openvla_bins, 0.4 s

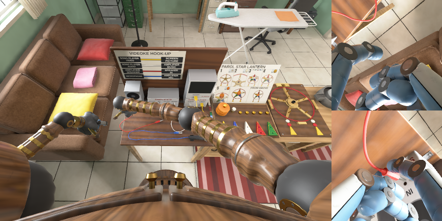R -248 -6 1089, 3 13 99, 4 -99 13, 0, tips 0 22 146, 14 0 181, 0 -24 103, -15 0 182. L -425 92 942, 17 16 97, 5 98 -17, 0, tips 0 -22 148, 22 0 179, 0 25 102, -23 0 179. Base. Head 0 60. Camera 1008, 0 -49 -87

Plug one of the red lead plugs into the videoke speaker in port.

134 125 130 128 128 128 0 128 128 128 128 128 128 128 128 128 128 128 128 128 128 128 128 128 128 0 128 128 127 128 128 128 128 128 128 128 128 128 128 128 128 128 128
